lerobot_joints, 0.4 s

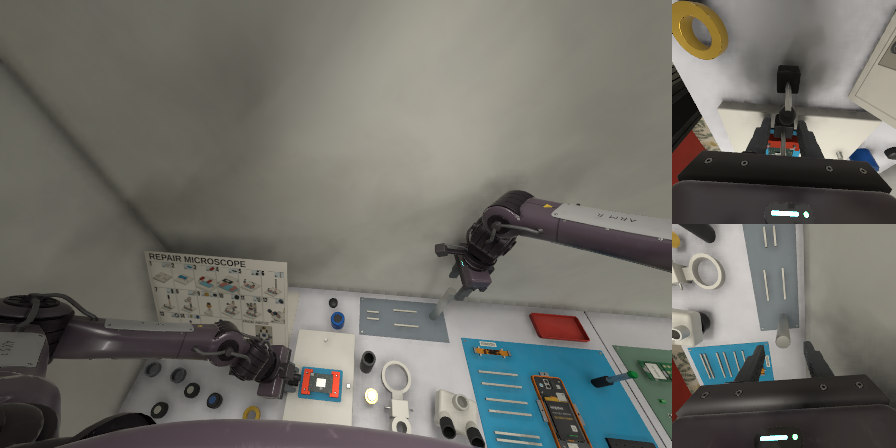R joints 97 50 -123 93 -62 3 -137, 489 -297 225, 0 0 -100, 100 0 0, 55. L joints 45 54 -109 105 -25 -21 31, 259 140 38, 0 -34 -94, 100 0 0, 37. Torso joints 947. Base. Head 5 48. Camera 134 7 837, 67 6 -74, 9 -100 0
{"right_j1.pos": 97.3, "right_j2.pos": 49.7, "right_j3.pos": -123.4, "right_j4.pos": 92.8, "right_j5.pos": -61.8, "right_j6.pos": 3.1, "right_j7.pos": -137.3, "right_grip.pos": 50, "left_j1.pos": 45.3, "left_j2.pos": 53.6, "left_j3.pos": -108.9, "left_j4.pos": 104.7, "left_j5.pos": -24.7, "left_j6.pos": -20.6, "left_j7.pos": 30.9, "left_grip.pos": 34, "t1.pos": 947.0, "forward.pos": 0.0, "left.pos": 0.0, "turn_left.pos": 0.0, "pan.pos": 5.0, "tilt.pos": 47.6}

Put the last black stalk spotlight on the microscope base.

{"right_j1.pos": 97.3, "right_j2.pos": 49.7, "right_j3.pos": -123.4, "right_j4.pos": 92.9, "right_j5.pos": -61.9, "right_j6.pos": 3.0, "right_j7.pos": -137.3, "right_grip.pos": 50, "left_j1.pos": 45.6, "left_j2.pos": 54.3, "left_j3.pos": -108.8, "left_j4.pos": 105.6, "left_j5.pos": -25.2, "left_j6.pos": -20.7, "left_j7.pos": 31.0, "left_grip.pos": 34, "t1.pos": 947.0, "forward.pos": 0.0, "left.pos": -0.2, "turn_left.pos": 0.0, "pan.pos": 5.0, "tilt.pos": 47.6}
